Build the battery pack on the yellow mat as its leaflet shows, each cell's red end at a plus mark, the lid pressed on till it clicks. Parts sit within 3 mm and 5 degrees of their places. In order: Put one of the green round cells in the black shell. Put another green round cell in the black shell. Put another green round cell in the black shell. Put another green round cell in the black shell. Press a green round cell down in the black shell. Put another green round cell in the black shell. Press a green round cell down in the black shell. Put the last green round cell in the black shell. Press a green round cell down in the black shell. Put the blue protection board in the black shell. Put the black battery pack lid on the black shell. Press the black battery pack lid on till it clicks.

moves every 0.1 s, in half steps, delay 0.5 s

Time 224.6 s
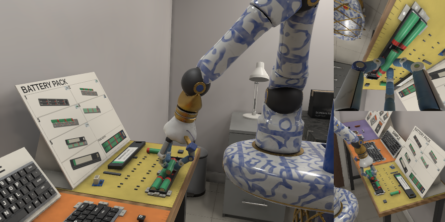C513 R506582448479595521405475519020t500480647i514510645m486510645e579466435

R501516502
R502516499498500501500
R500510500
R499504498
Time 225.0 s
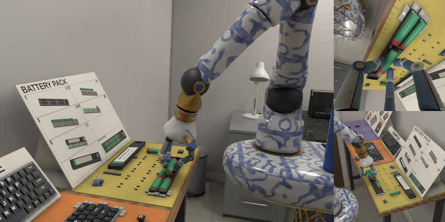C513 R506582448479596521405475520020t500480647i514510645m486510645e578466435

R499502496
R500502494
Rt500505498i499497499m501497499
Rt500501499i503500500m497500500
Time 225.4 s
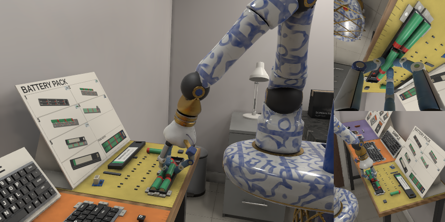C513 R506586448479596520405475520020t500480647i514510645m486510645e577467434

R499498498t500496499i507502501m493502501
Rt500495499i508503501m492503501
Rt500495500i507502501m493503501
Rm496502501
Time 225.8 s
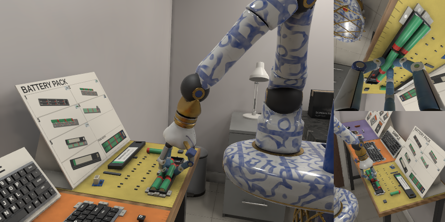C513 R506586447479596520405475520020t500480647i513510645m486510645e576468434

Rt500499500m499500500
Ri503501501
hold
hold
